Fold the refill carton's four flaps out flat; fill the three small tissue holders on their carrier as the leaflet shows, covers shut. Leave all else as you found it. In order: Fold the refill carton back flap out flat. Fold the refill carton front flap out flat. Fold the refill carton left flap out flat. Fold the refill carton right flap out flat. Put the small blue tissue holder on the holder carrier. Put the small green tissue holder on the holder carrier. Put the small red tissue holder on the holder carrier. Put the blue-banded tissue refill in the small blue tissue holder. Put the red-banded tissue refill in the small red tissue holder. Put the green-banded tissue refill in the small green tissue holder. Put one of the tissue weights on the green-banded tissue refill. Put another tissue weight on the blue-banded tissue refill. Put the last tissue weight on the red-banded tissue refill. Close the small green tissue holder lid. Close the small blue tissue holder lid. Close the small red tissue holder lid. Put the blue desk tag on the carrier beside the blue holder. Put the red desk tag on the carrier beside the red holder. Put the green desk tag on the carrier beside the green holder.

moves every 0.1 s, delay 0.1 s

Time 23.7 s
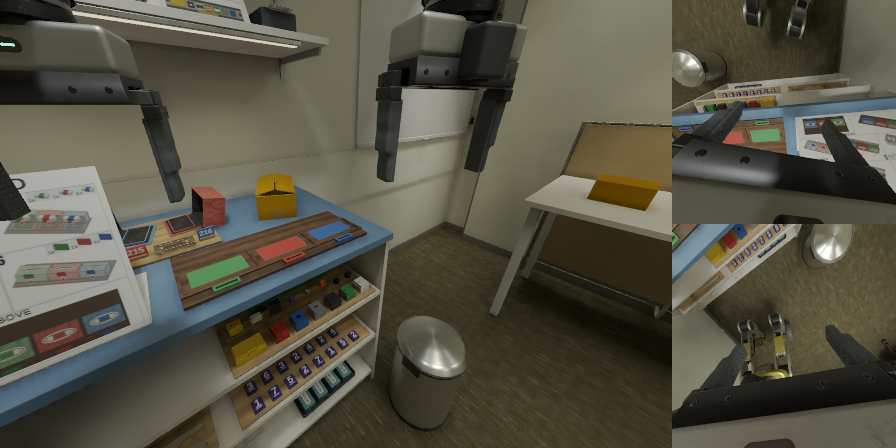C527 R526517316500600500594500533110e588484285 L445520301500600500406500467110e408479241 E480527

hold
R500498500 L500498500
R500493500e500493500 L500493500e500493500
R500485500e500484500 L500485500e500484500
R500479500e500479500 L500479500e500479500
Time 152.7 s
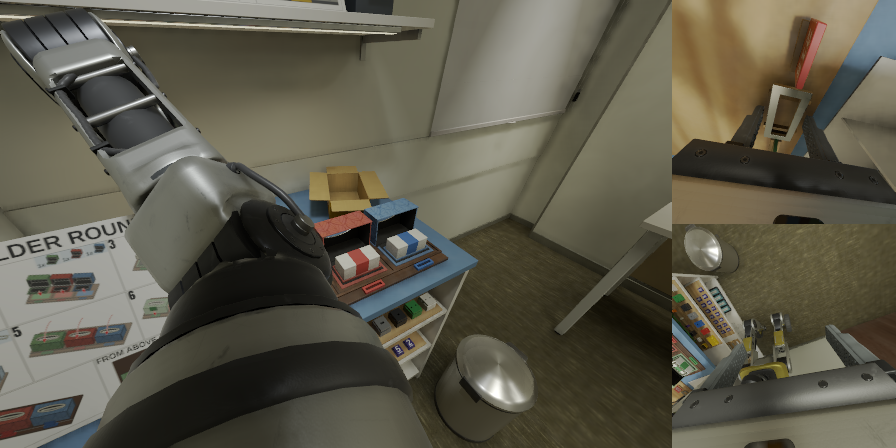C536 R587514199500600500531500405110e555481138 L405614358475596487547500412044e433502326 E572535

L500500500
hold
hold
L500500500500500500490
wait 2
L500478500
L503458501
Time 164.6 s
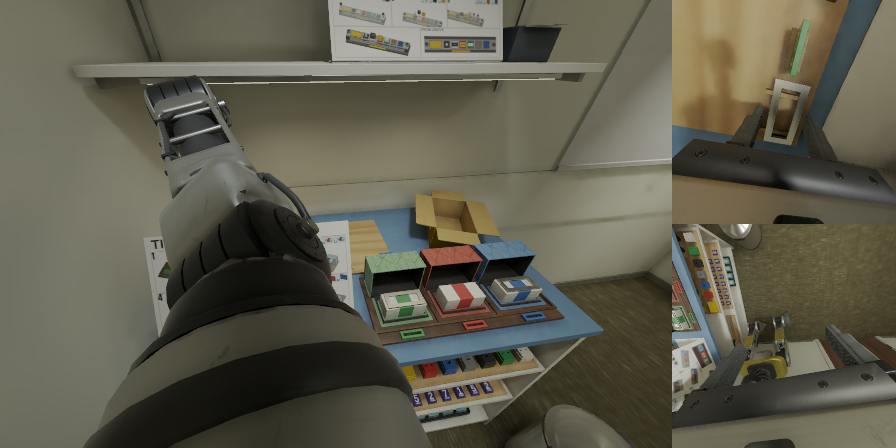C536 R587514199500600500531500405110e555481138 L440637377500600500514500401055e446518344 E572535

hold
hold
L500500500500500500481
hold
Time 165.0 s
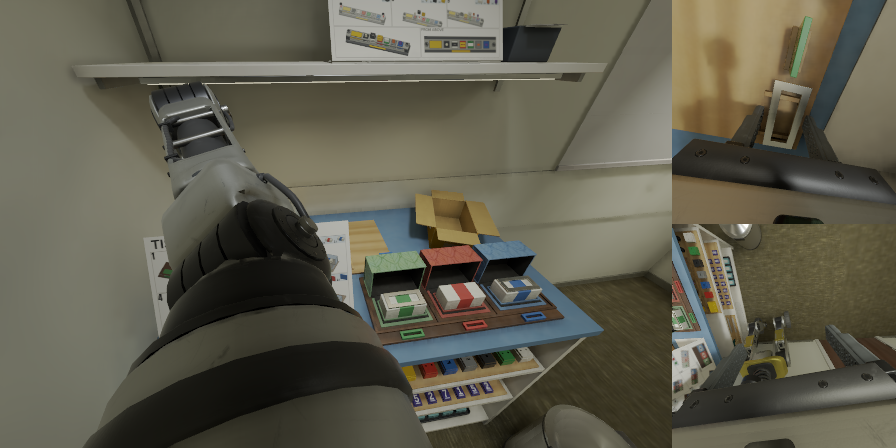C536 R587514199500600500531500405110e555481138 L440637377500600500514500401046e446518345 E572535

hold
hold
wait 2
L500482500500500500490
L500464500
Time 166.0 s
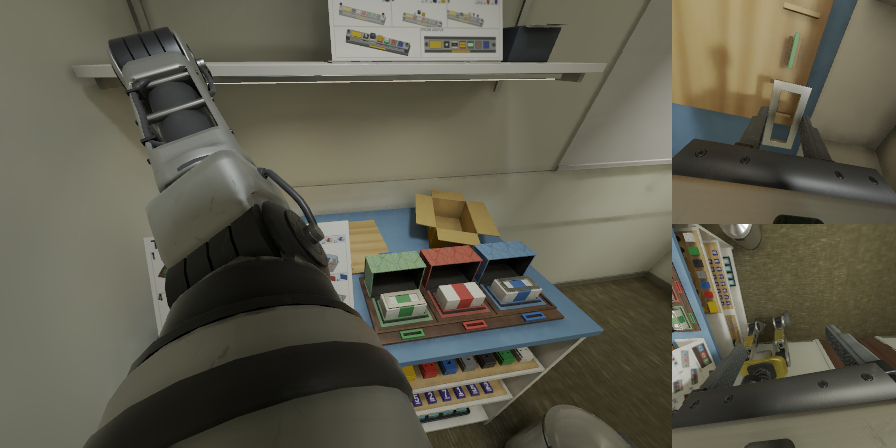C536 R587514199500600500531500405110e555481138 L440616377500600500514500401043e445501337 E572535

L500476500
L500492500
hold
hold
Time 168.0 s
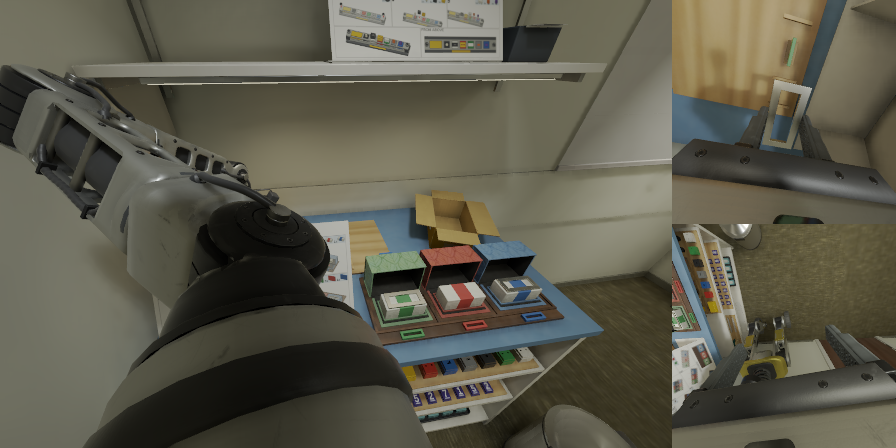C536 R587514199500600500531500405110e555481138 L440610377500600500514500401043e423514320 E572535

hold
hold
L520493509
L541487516
L552490516e517500523
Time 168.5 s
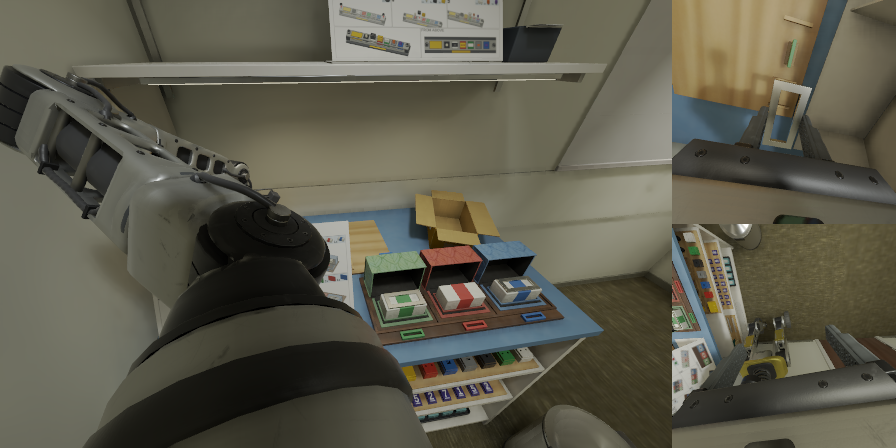C536 R587514199500600500531500405110e555481138 L445608380500600500514500401043e427513325 E572535

L553497513e518505524
L554499511e520507525
L554500511e521509525
L554500511
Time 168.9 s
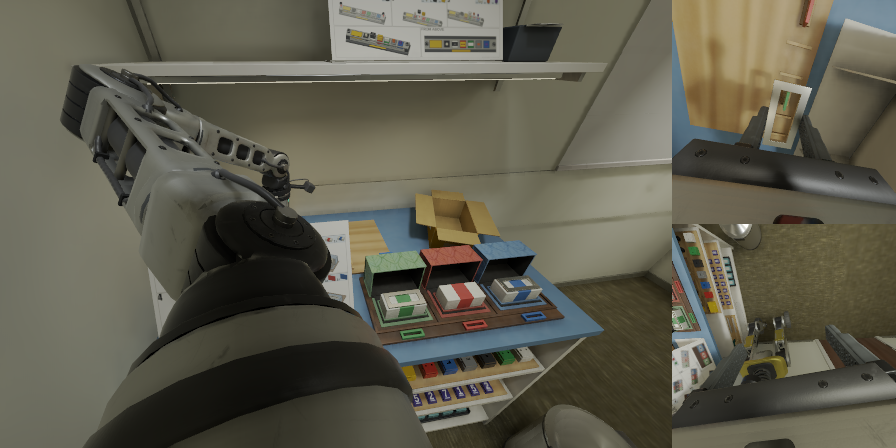C536 R587513199500600500531500405110e555481138 L469606385500600499514499401043e435515335 E572535

L553500511
L553500510
L553500510
L554500506
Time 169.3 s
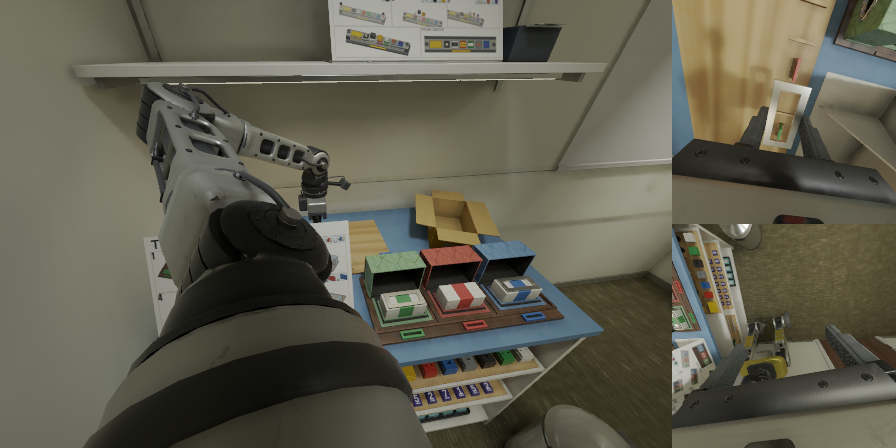C536 R587514199500600500531500405110e555481138 L492606390500600499514499401043e447522346 E572535

L554500501
L552499491
L550499483
L549500478
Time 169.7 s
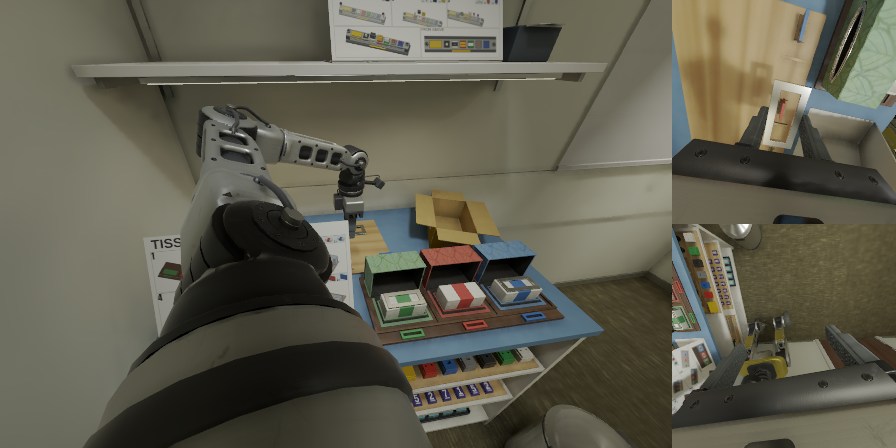C536 R587514199500600500531500405110e555481138 L515606388500600499514499401043e458530352 E572535

L549500475
L549500474500501500500
L548500474
L548500474
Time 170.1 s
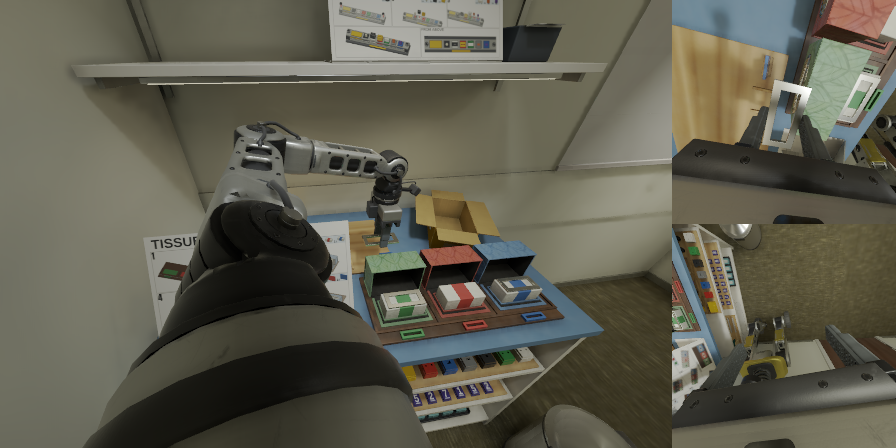C536 R587514199500600500531500405110e555481138 L536606377500600500514500401043e471538355 E572535

L548499474e537515503
L548499475e540512501
L548500475
L547500474
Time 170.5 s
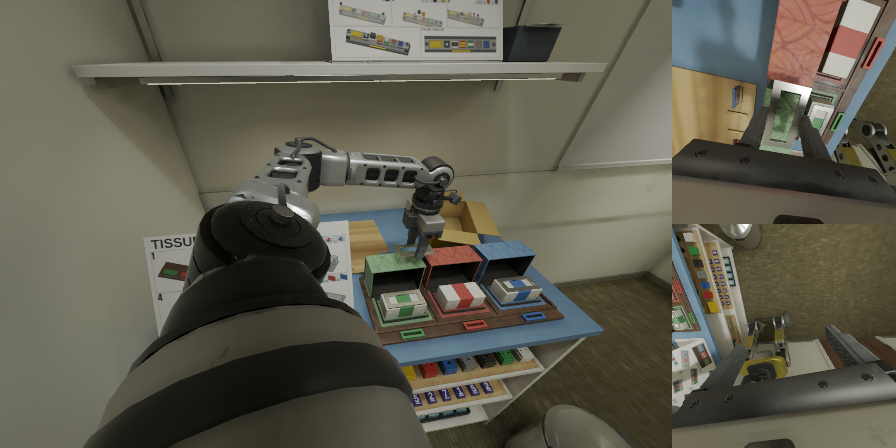C536 R587514199500600500531500405110e555481138 L558606366500600499514500401043e489544356 E572535

L547500474
L547504475501500499500
L543512477
L528529485
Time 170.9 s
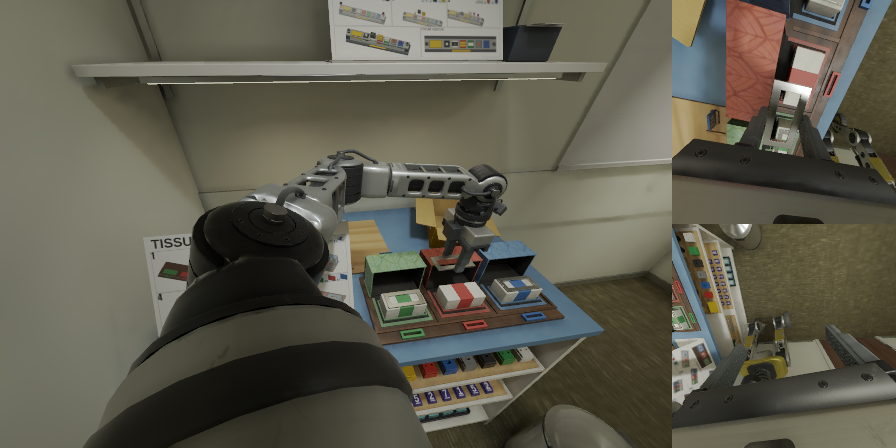C536 R587514199500600500531500405110e555481138 L578607355500600500514500401043e508549351 E572535

L512541493
L502530498
L500511500
hold
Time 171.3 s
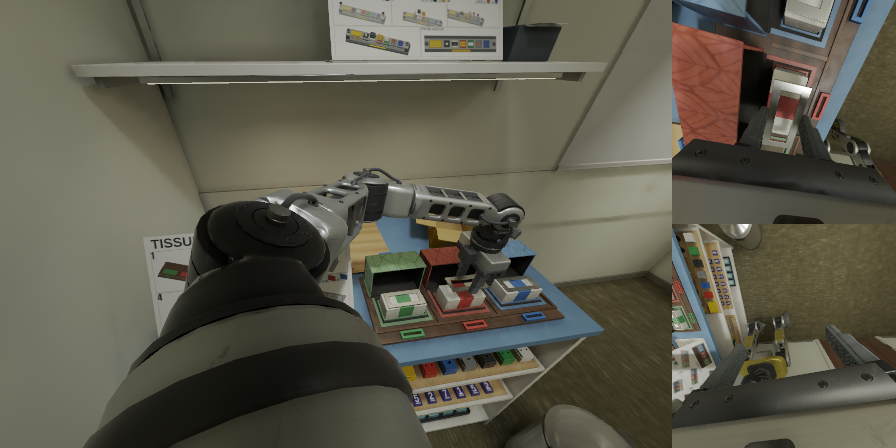C536 R587514199500600500531500405110e555481138 L583620351500600500514500401043e512554348 E572535

hold
L500509500
L499517500
L499516500500500501500
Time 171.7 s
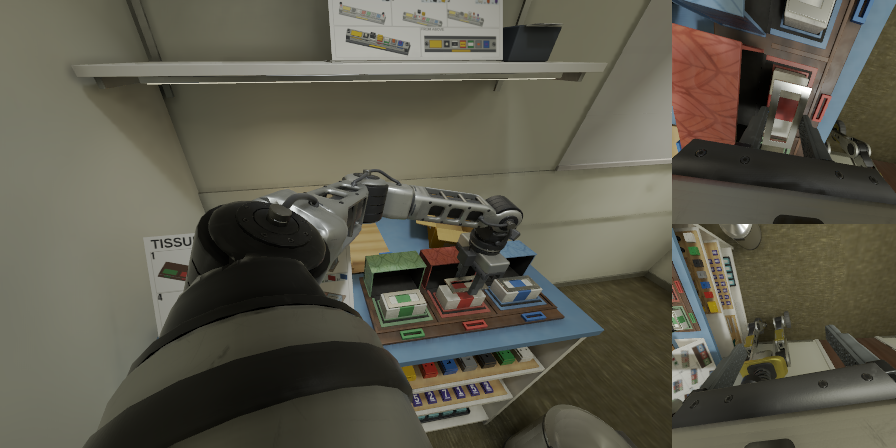C536 R587514199500600500531500405110e555481138 L583623351500600500514500401043e512555348 E572535

L500510500500500501512
L500505500
hold
hold
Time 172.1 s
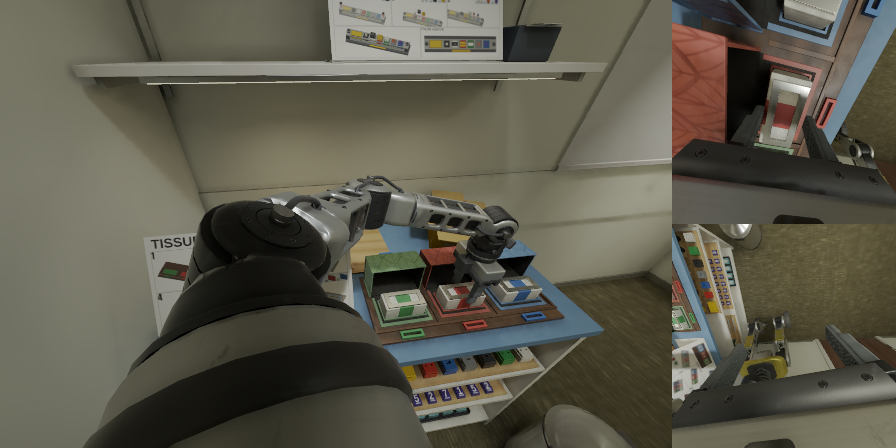C536 R587514199500600500531500405110e555481138 L583627352499600500513500401055e513556347 E572535

hold
hold
L500490500
L498479499499500500500
L488470494496499499500
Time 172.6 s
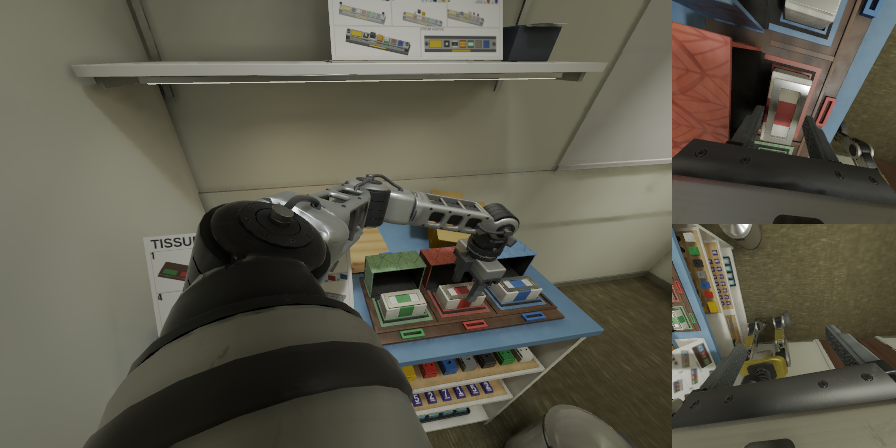C536 R587514199500600500531500405110e555481138 L583622351499600500513500401055e512555348 E572535

L476465489492499499500
L470463487490500498500
L468467489490500498500
L463479499489500499500
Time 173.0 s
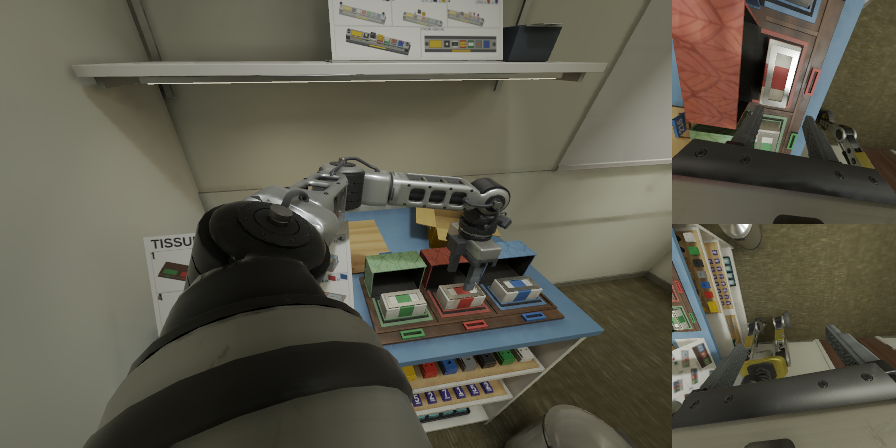C536 R587514199500600500531500405110e555481138 L571607347502599487514487402055e498548354 E572535

L459491511487500499489
L460497523488500499500
L463499530490500499500
L466500532490500499500
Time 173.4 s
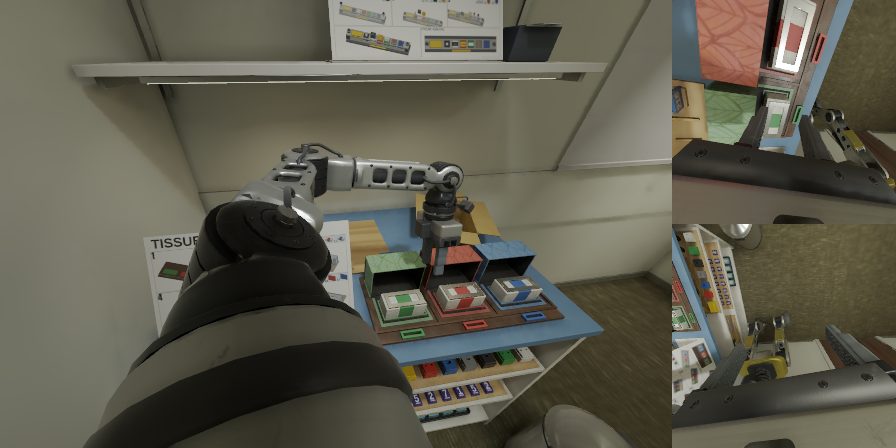C536 R587514199500600500531500405110e555481138 L554605355504596471514471405044e482544356 E572535

L466501533491500499500
L468505534492500499500
L472509533493500499500
L483507520
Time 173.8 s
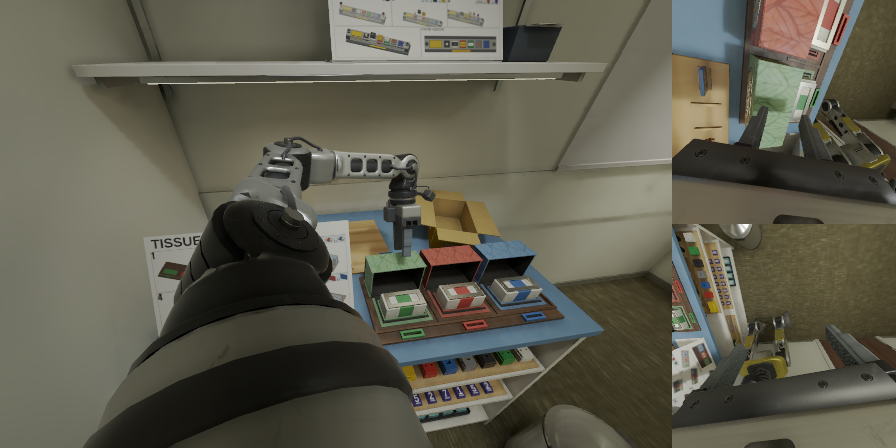C536 R587514199500600500531500405110e555481138 L541606370506591459513458410044e477542356 E572535

L494502507499500500500
hold
L501500499
L501502499
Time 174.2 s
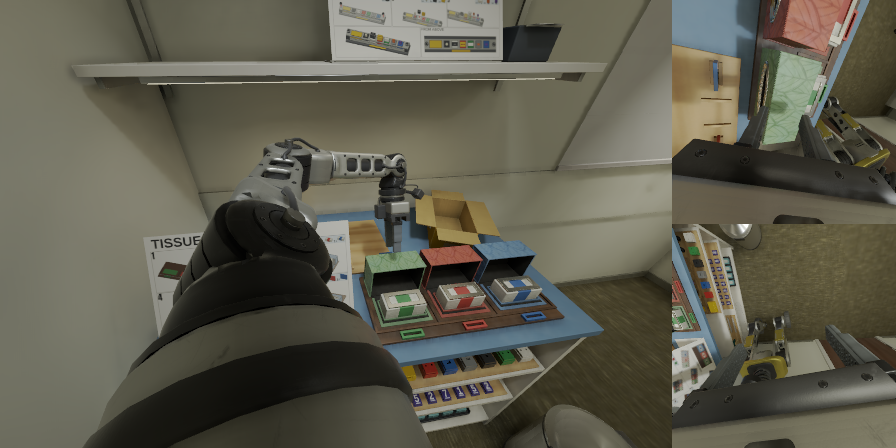C536 R587514199500600500531500405110e555481138 L539607372506591458513457410044e477542356 E572535

L502510498
L502517497501499500500
L502518497
L501514497501500501500
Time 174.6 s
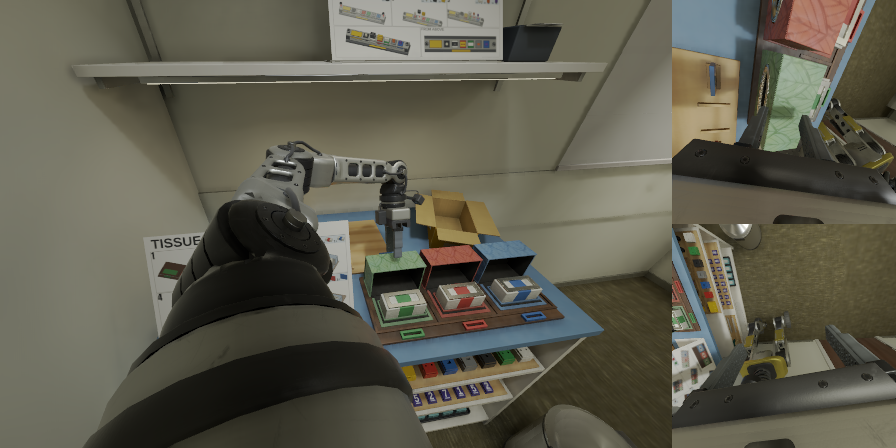C536 R587514199500600500531500405110e555481138 L540613371506591459514458410044e478544356 E572535

L501505493507500501500
L502498488513500502500
L501493485516500503500
L502492485518500503500
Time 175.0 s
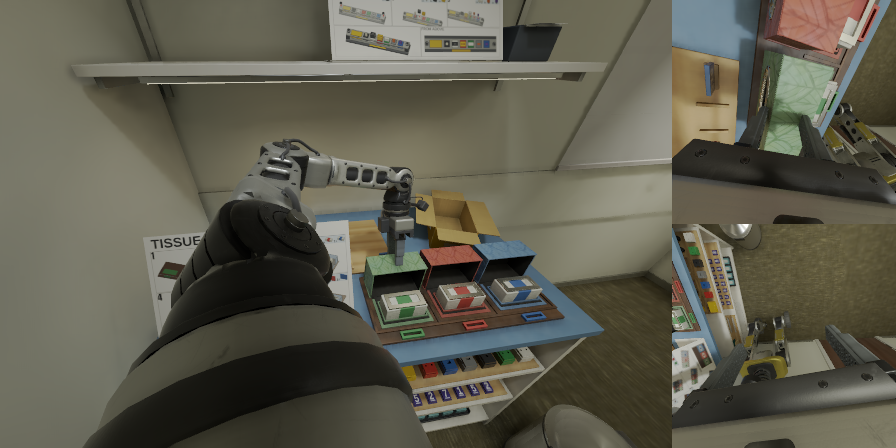C536 R587514199500600500531500405110e555481138 L540613366503597474515474405044e474541356 E572535

L503494484518500503500
L503495482517500503500
L503496481517500502500
L503498481518500503500
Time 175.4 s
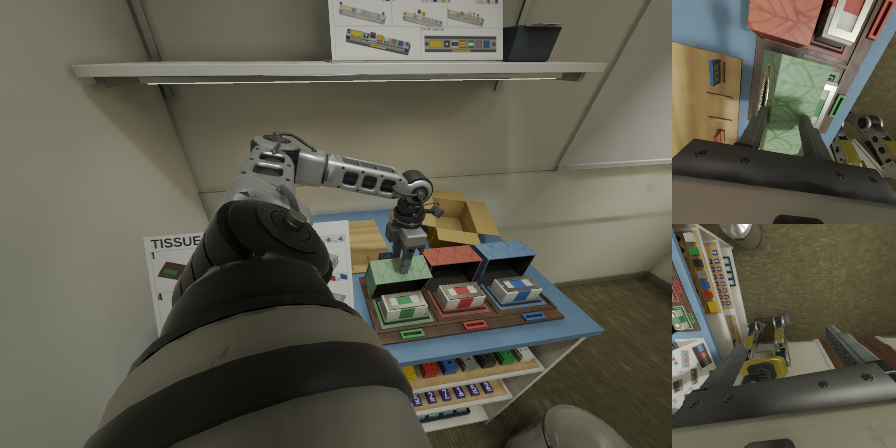C536 R587514199500600500531500405110e555481138 L541611359500600502515502401044e472539355 E572535

L503500481518500503500
L503502482517500503500
L503503484517500503500
L503504485517500503500e523513500
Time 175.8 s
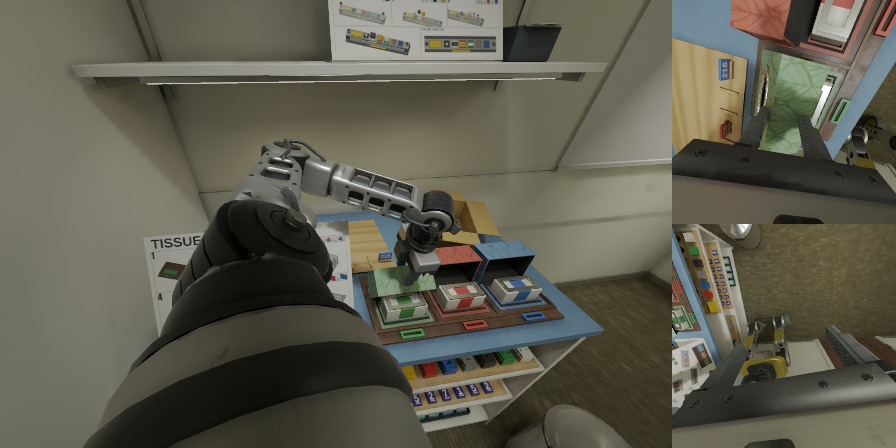C536 R587514199500600500531500405110e555481138 L543611351495596529514529405044e478544356 E572535

L502504488514500502500
L502503491510500501500
L501506489505500501500
L502509486
